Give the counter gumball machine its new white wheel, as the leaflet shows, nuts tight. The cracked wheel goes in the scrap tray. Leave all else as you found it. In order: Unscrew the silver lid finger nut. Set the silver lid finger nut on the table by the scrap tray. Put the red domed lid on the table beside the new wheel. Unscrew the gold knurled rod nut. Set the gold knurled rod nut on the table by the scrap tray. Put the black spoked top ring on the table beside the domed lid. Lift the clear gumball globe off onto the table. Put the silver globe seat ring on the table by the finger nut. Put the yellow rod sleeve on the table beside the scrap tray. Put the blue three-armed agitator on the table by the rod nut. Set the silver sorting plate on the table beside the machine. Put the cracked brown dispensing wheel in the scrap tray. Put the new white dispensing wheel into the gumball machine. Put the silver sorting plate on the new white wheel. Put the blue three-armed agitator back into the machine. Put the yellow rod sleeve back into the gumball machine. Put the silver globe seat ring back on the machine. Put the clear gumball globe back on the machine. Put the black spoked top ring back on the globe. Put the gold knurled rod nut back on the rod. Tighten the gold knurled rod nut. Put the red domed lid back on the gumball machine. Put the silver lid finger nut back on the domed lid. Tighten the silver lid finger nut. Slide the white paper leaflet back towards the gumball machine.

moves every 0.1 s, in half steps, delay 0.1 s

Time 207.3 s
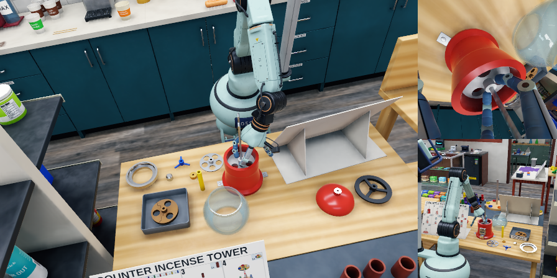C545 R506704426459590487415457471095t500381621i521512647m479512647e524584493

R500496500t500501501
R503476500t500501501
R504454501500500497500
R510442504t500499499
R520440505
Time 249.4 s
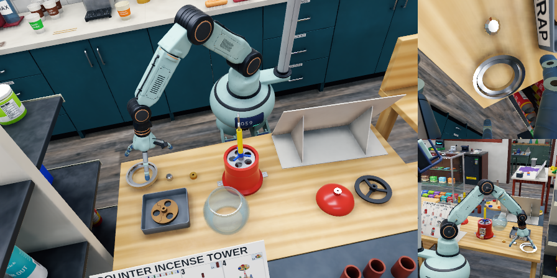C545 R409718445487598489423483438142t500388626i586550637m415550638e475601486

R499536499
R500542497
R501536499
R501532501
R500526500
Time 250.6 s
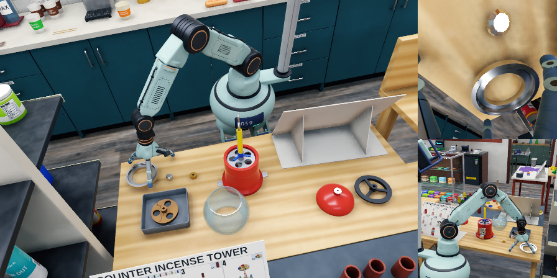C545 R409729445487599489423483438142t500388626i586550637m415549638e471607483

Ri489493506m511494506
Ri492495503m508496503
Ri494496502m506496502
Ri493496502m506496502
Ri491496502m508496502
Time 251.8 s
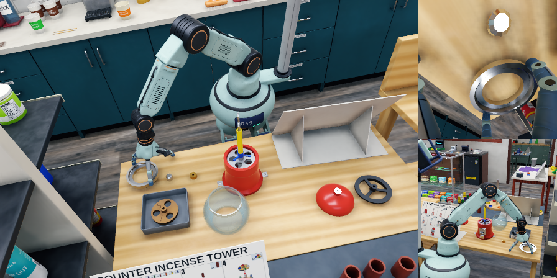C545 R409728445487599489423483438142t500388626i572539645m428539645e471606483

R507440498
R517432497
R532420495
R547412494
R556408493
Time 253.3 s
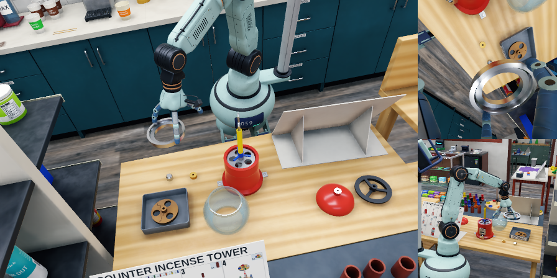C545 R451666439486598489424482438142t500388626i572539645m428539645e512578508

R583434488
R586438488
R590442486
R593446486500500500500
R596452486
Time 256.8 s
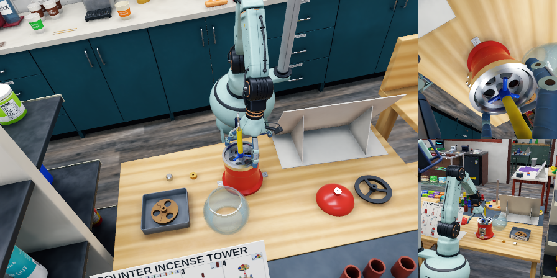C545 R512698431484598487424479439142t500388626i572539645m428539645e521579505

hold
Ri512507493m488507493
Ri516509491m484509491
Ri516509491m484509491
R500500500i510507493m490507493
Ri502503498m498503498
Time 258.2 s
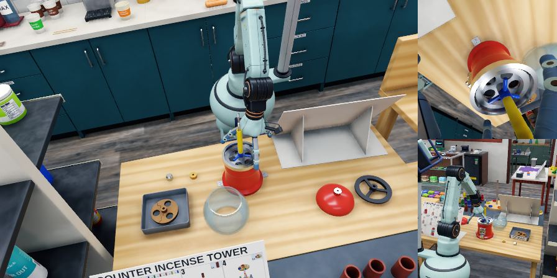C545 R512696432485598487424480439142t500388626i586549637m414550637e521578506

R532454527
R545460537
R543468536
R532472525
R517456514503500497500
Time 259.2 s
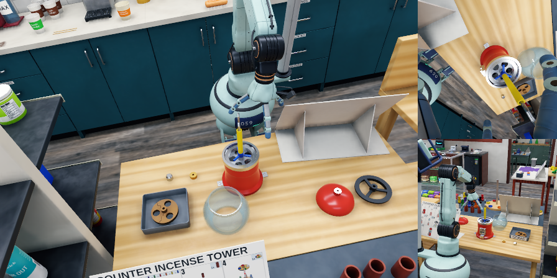C545 R521662437489599490423486438142t500388626i586549637m414550637e520574525

R470412447506502497500
R461428433503502497500
R452450419503500497500
R445478412503500497500
R442504407503500497500
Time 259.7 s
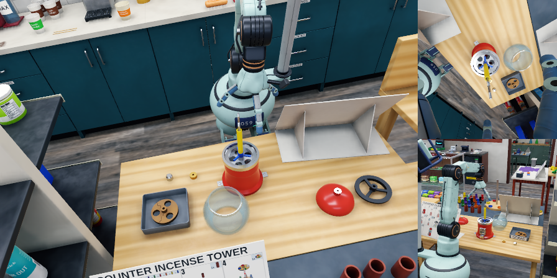C545 R512645422492600494423490437142t500388626i586549637m414550637e521576514

R444528408503500497500
R448548412501500499500
R452560419501500499500
R454572426501500499500
R456580431500500497500
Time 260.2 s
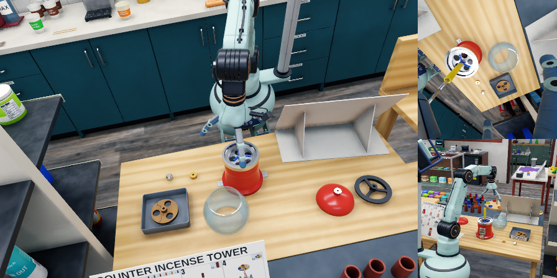C545 R499655399495600497422495437142t500388626i586549637m414550637e516587488

R461586436501500496500
R464592442
R469596451501500499500
R475594463501500499500
R485580475500500497500
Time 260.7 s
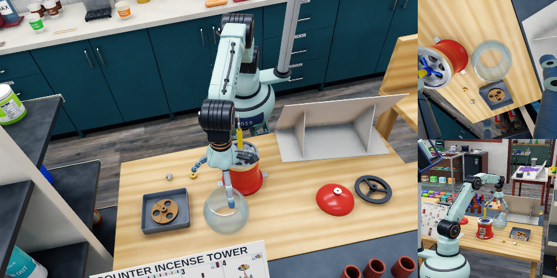C545 R489681383499600500422499437142t500388626i586549637m414550637e508606467

R493556487500500497500
R497530497
R500510500
R500502500
hold
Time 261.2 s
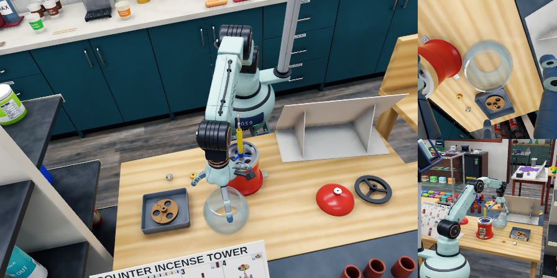C545 R488689381500600500422500437142t500388626i586549637m414550637e507609464

hold
R500518500t500535520i481489509m520489509
R500536500
R500544500i484491507m516491507
R500538500i492496502m507495502
R500532500t500502501
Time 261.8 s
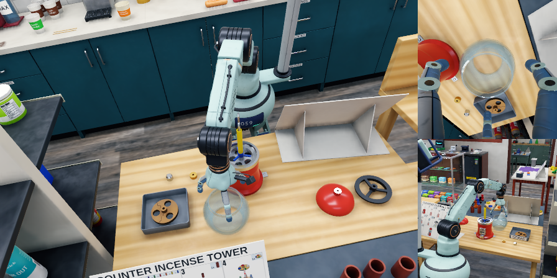C545 R488696381500600500422500437140t500422646i567539646m433539646e507611462

R500526500
R500516500t500502500
Rt500501500i499499500m501500500
R500500500t500503501i494496502m507497502
Rt500501500i501500500m500501500
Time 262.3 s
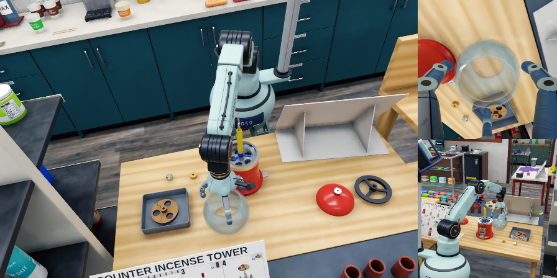C545 R488701381500600500422500437133t500425647i564537646m435537646e506612462

Ri502501500
hold
hold
Rt500505500i496498500m504497500
Ri496498500
Rt500504500m504497500
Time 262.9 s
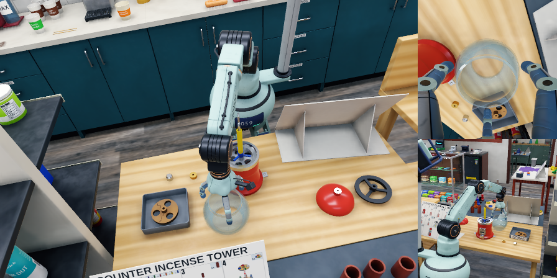C545 R488701381500600500422500437127t500429647i562536647m438536647e506612462

Rt500502500i497498500m504497500
Rt500502500i497498500m505497500
Rt500497500i497498500m505498500
Ri497498500m505498500
Ri497498500m505497500
Ri497498500m505497500
Ri496498500m500499500
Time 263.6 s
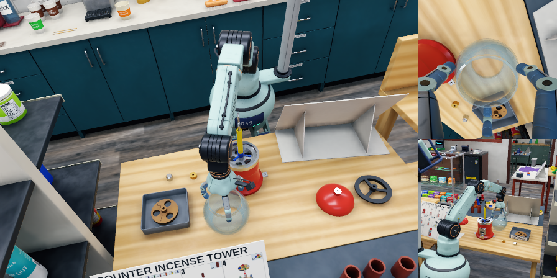C545 R487701381500600500422500437115t500429647i555532647m447531646e506612462

hold
Rt500504500i499500500m502499500
Rt500512501i491495501m512494501
Rt500522501i477487499m525486498
Rt500529499i464479494m537479493
Rt500529498i461478493m539478491
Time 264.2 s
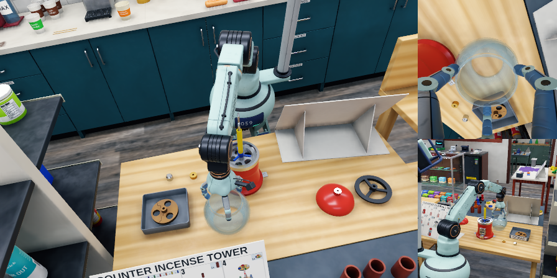C545 R487701381500600500422500437104t500437647i552530647m450528647e506612462

Rm538479491
hold
R500488500
R500466500
R500436500
R500412500
R501396501
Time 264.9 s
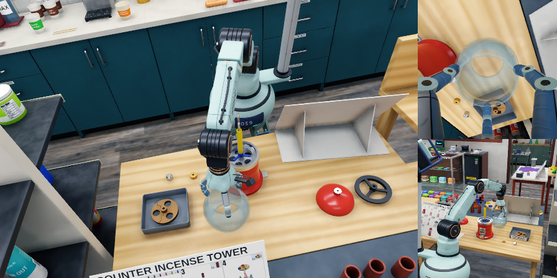C545 R488694381500600500422500437104t500437647i552530647m451528647e507610463

R502392504
R502390507
R503388508
R505390513
R506390517
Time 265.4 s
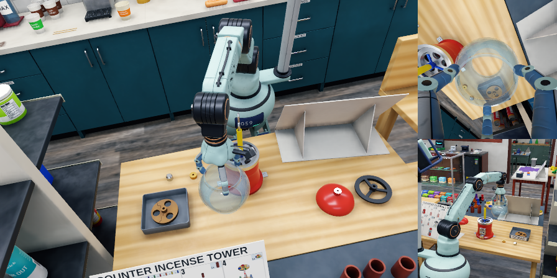C545 R488662383500600500422500437104t500437647i552530647m451528647e507604468

R508394521
R509394525
R512396531
R514398538i461480493
R518404548
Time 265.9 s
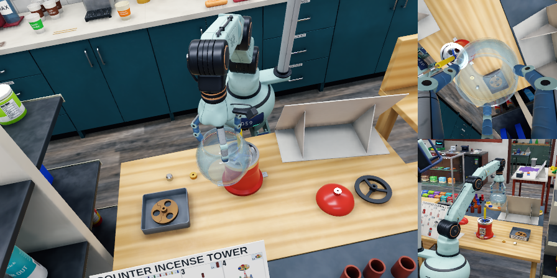C545 R491633390500600500422500437104t500437647i552530647m451528647e507603469

R522408559
R526418571
R529434580
R534452590
R537472598
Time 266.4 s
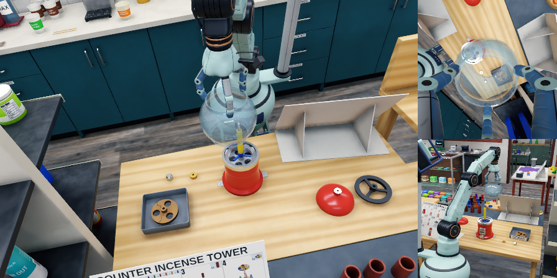C545 R497613406500600500422500437104t500438647i552530647m450528647e511592481

R532492588
R523508566
R512512536
R506506514m538480491
hold
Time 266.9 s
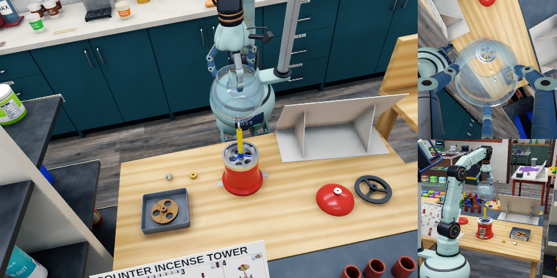C545 R504612425500600500422500437104t500438647i552530647m450528647e518578506

hold
hold
hold
R497520500
R494542500
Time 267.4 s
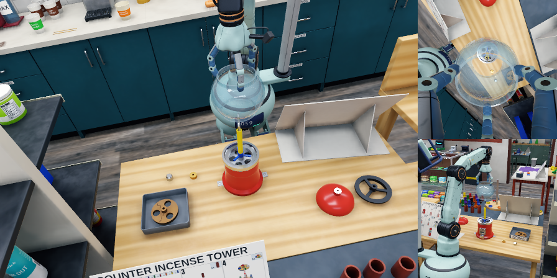C545 R504614425500600500422500437104t500438647i552530647m450528647e518578506

R497554503499500501500
R500560503497500503500
R503572503497500503500
R506582503496500504500
R506588505495500506500
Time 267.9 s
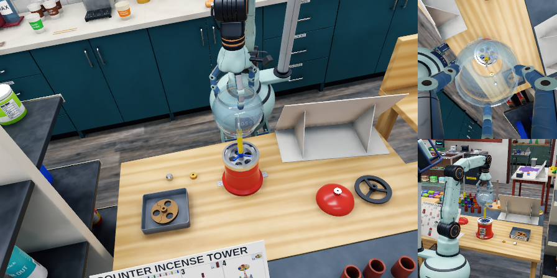C545 R504630426498600498422497437104t500438647i552530647m451528647e520577511

R506586505495500506500
R506588505496500504500
R504586504496500504500
R504576504496500504500m539481491
R504560504497500503500
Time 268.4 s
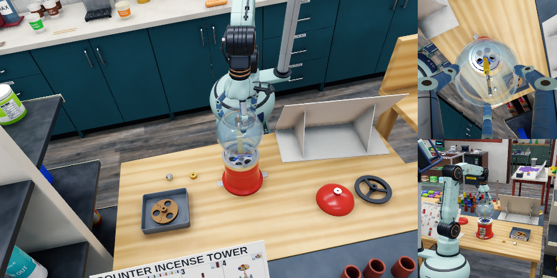C545 R505654427493600494422491438104t500438647i552530647m451528647e521576514

R502542504
R500528503
R504512504
R509502505
R503498503503500497500
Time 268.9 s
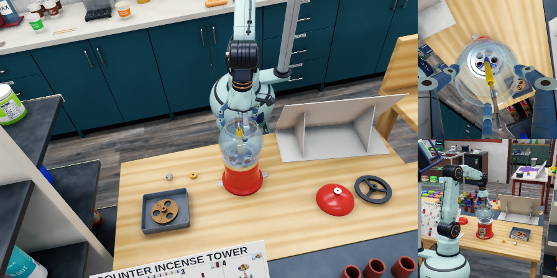C545 R506663427492599494422490438104t500438647i552530647m451529647e521576514

R493500493505500491500
R487504488508500488500
R486506489510500490500
R488510492505500494500
R494512495
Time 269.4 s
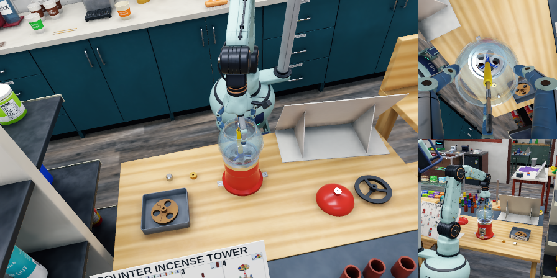C545 R504665426500600500422499437104t500438647i552530647m451529647e519578508

R499508499
R500502500
hold
R500502500
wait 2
R500504500500500500500t500514500i479489499m520489498
Rt500501500i500500501m500500501
R500502500t500498500i502501500m498501500
Rt500496500i503502500m497502500
Rt500491500i508505500m490506500
Ri509505500m489506500
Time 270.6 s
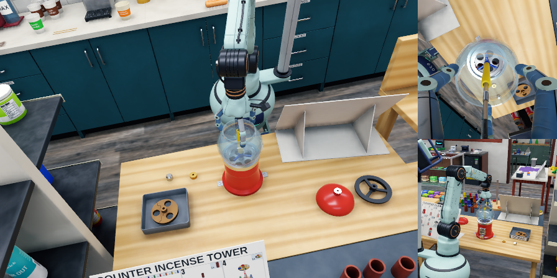C545 R503666425500600500422500437110t500435647i555532647m448530647e519578507

Rt500496500i504502500m493504500
Rt500500499i500500499m498501499
hold
Rt500501500
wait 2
R500486500
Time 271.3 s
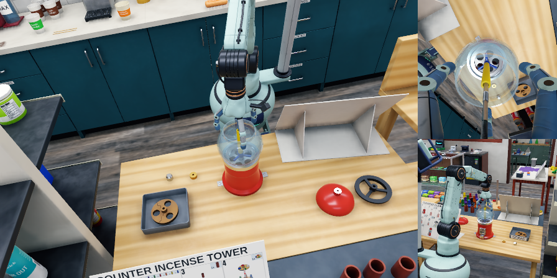C545 R503666425500600500422500437125t500429647i561535646m439536646e519578507

R500466500
R500448500
R500436500
R499428499
R499424499
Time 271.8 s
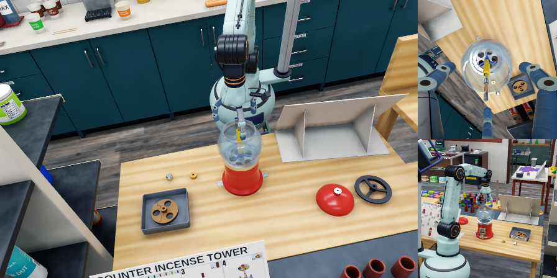C545 R503654425500600500422500437125t500429647i561535646m439536646e519577509

R500434500
R500450500
R500470500
R500488500
hold
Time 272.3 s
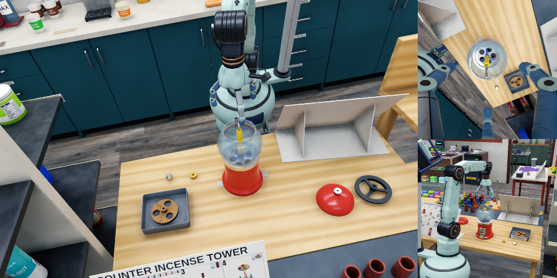C545 R503640425500600500422500437125t500429647i561535646m439536646e520577511

hold
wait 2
R514486497t500511499i489494500m511493500
R531476493
R558482488t500509500i489494500m511493500
R584498483t500505500i489494500m511494500
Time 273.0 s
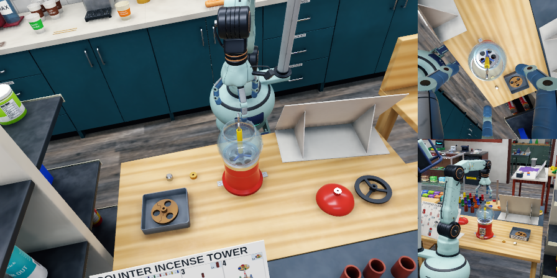C545 R508637425500600500422500437104t500439646i552530646m448530646e520577510

R598514480t500504500i489494500m511494500
R600526479t500506500i489494500m511494500
R598534480t500508500i490494500m511494500
R597540482t500509500i490494500m510494500
R596544483t500510500i496497500m504497500
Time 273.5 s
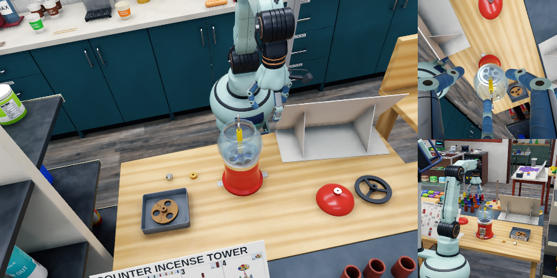C545 R534642419499600500422499437074t500449646i536521647m464521646e523579504

R594548482t500512500i496497500m504497500
R593552480t500512500
R590554480t500505499i490495498m509495498
R589556482t500503500i499500500m501500500
R587560483t500508499i491495498m509495498
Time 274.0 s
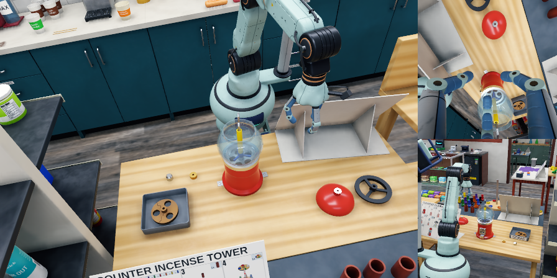C545 R557654414499600500422500437054t500463646i529517646m471517646e529583496

R584562483t500502501i503502501m497502501
R586566482
R583566482
R582568483
R580570485
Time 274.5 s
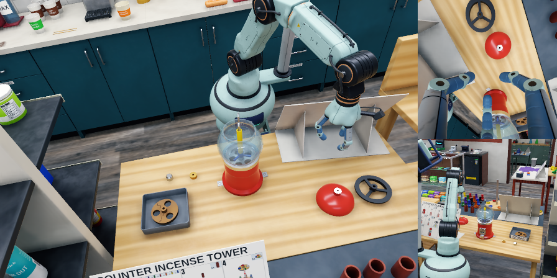C545 R583673409500600500422500437053t500465647i530517647m470517646e543595482

R579572484
R576572484
R573574484
R572578485
R570580487
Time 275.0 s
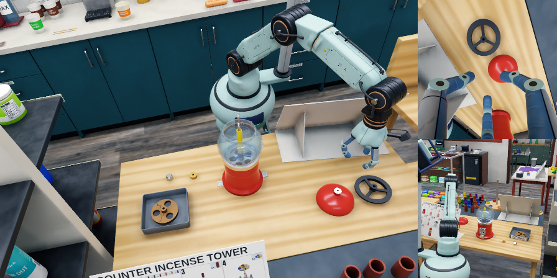C545 R602691405500600500422500437054t500465647i530518647m470517646e554607474

R568584487
R560582488
R541568492
R522548494
R508524497
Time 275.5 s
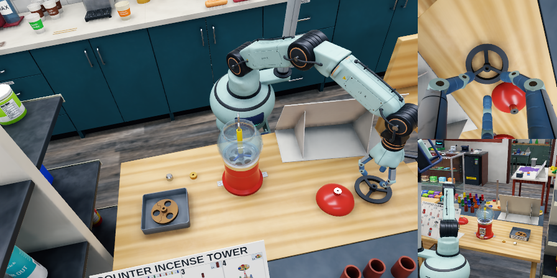C545 R618713402500600500422500437054t500465647i530518647m470517646e567627467

R503508500
hold
hold
hold
R500520500500496500500t500506500i496497500m504498500
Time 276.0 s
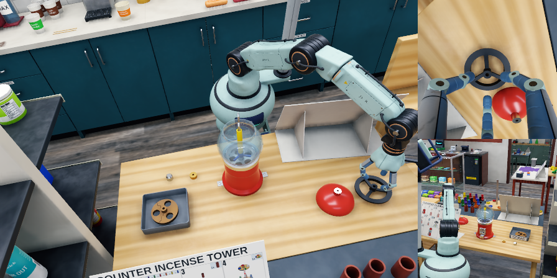C545 R619715402500600500422500437054t500465647i530518647m470517646e567628467

R500540500500492500500
R500546500500492500500i496497500m504498500
R500540500500494500500t500503499i497498499m503498499
R501536501t500510497i488493496m511493496
R500528500t500503499i496498499m503498499
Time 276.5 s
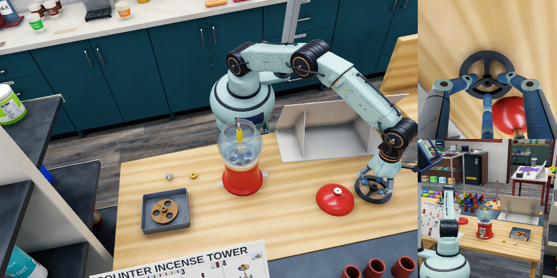C545 R619726402500600500426500433037t500474646i523513645m477513645e568633465

R500516500t500497501i502501501m499501501
hold
Rt500497501
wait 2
Rt500505500i496498500m503498500
hold
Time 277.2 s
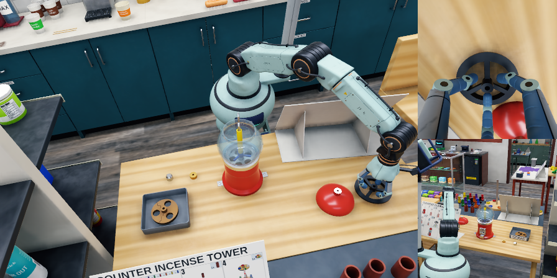C545 R619728402500600500426500433040t500472647i524514646m476514646e568634465

Rt500505500i496498500m503498500
Rt500505500i496498500m503498500
Rt500505500i496498500m503498500
Rt500505500i496498500m503498500
Rt500505500i496498500m503498500
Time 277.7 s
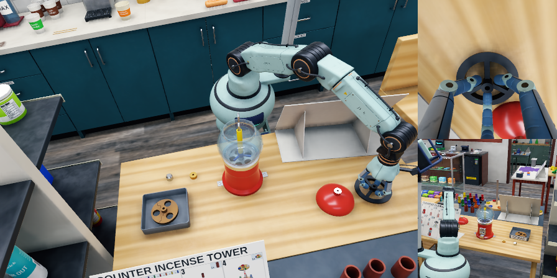C545 R619728402500600500426500433027t500480647i519511646m480511646e568634465

Rt500505500i496498500m503498500
Rt500505500i496498500m503498500
Rt500500499i500499500m504498501
Rt500505498i494496497m505497498
Rt500513493i484490490m515491491
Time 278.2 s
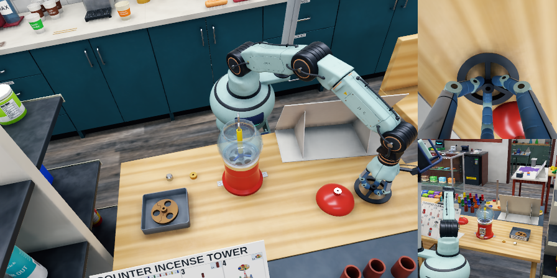C545 R619727402500600500426500433019t500485647i515509647m484509647e568634465

Rt500517492i480489488m518490489
Rt500515492m517490489
Ri483490489
Ri483490490
R500488500
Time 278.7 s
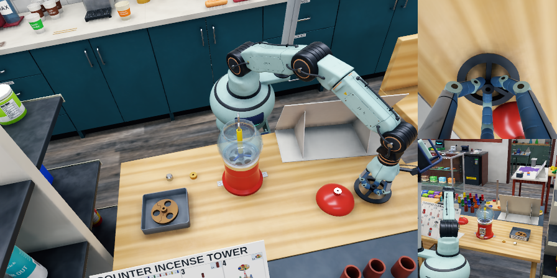C545 R619728402500600500426500433015t500487646i513508646m485509646e568634465

R500466500
R497438500
R490412502
R479402505
R466398507500502500500t500515492i482489489m519489488
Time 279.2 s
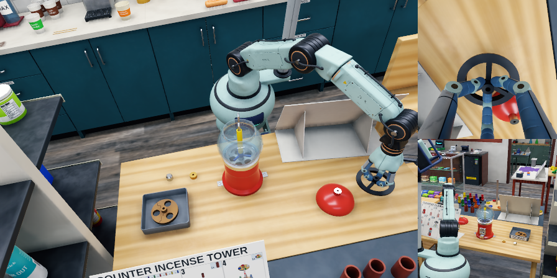C545 R617710403501600500426500433015t500487646i513508646m485509646e565623468

R456402508t500517491i480488487m521488486
R449402510501502501500t500519489i477487485m524486484
R444406510501502501500i476486484m525486483
R438408510t500520489
R434414512501502501500
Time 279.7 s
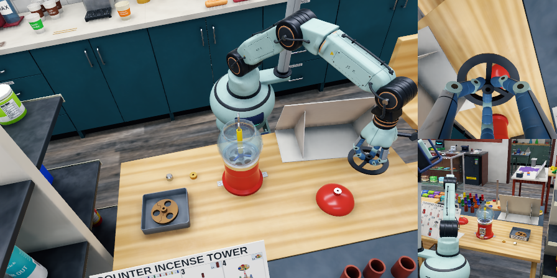C545 R603684405501600500425500434014t500487646i513508645m485509646e554606475

R430418513
R428420515501502501500
R423422515
R420426515
R418430517501502501500
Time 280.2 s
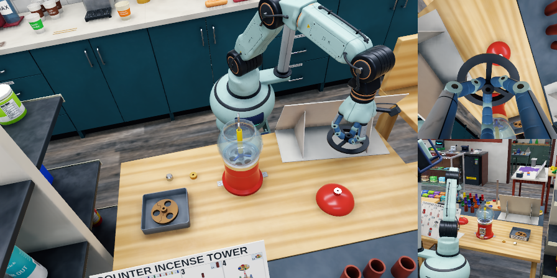C545 R583663410501600500424500435014t500487646i513508645m485509646e541592485

R416434517
R413436517500502500500
R411442515
R406446518501502501500
R403450518
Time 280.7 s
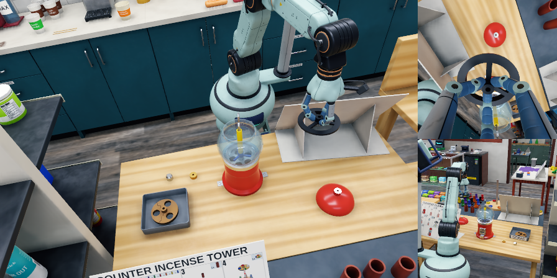C545 R559646414501600500423501437014t500487646i513508645m485509646e529583496

R403456518501502501500
R400462518
R399470520
R395476521501502501500
R393482520
